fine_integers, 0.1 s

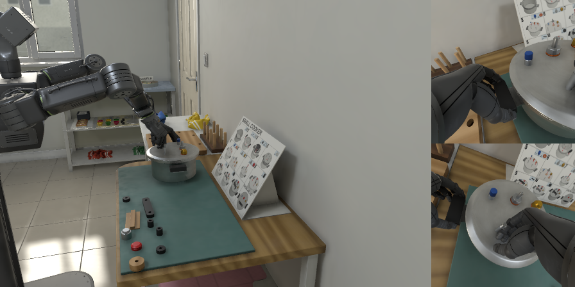R 541 -19 133, -14 32 -94, 76 -58 -31, 8, tips 12 28 105, 18 46 104, 6 50 105, -8 34 55, -18 33 50. L 613 58 94, -8 -49 -87, -99 15 0, 57, tips 10 -11 104, 16 -80 105, 2 -81 105, -11 -71 102, -23 -73 92. Base. Camera 184 -1386 624, 40 86 -33, 91 -42 0
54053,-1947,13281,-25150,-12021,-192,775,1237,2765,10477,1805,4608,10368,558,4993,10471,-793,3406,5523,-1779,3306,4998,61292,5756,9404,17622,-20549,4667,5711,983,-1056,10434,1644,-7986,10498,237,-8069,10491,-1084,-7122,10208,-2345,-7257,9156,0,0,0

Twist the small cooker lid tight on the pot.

54856,-1036,13111,-25088,-12108,-229,1080,1254,2779,10433,2005,5120,10563,566,5059,10504,-793,3408,5530,-1764,3307,5007,60636,5035,9459,17533,-20561,4666,4229,1740,-4997,9146,1695,-4885,10198,338,-5968,10290,-1087,-7102,10207,-2346,-7261,9154,-3,-4,1
